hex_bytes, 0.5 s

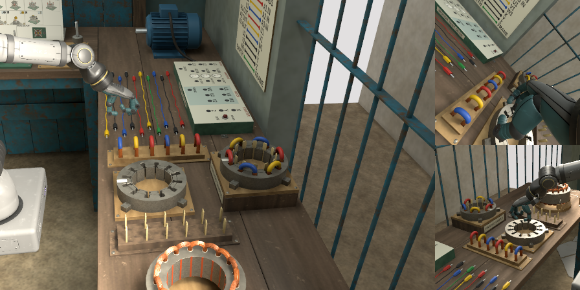R -221 665 1184, 0 100 -1, 98 0 21, 16, tips 14 19 91, 15 57 92, 5 37 62. Base. Camera 1637, 4 53 85, 100 -7 0

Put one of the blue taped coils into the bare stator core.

8DF7BAAFD805802810D9D8008158018007EE7F9800800800800800800
